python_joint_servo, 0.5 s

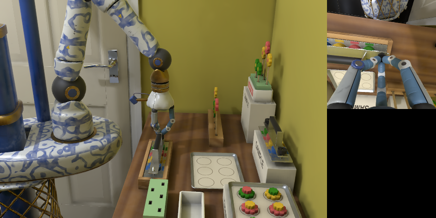R joints -14 8 -32 134 7 40 -73, 358 -85 85, 0 0 -100, 64 77 0, 5, tips 0 -10 147, 9 6 147, -9 6 147. Torso joints 472. Base. Camera 155 -1160 608, 18 91 -38, 98 -20 0
arm.servo_j([-0.251, 0.139, -0.559, 2.331, 0.116, 0.700, -1.269])
arm.gripper.move(0.005)
arm.move_thumb(0.000, -0.010, 0.147)
arm.move_index(0.009, 0.006, 0.147)
arm.move_middle(-0.009, 0.006, 0.147)
torso.move(0.472)
base.move(0.000, 0.000, 0.000)

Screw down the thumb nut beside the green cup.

arm.servo_j([-0.102, 0.130, -0.399, 2.329, 0.078, 0.700, -2.377])
arm.move_index(0.010, 0.006, 0.147)
arm.move_middle(-0.009, 0.005, 0.147)
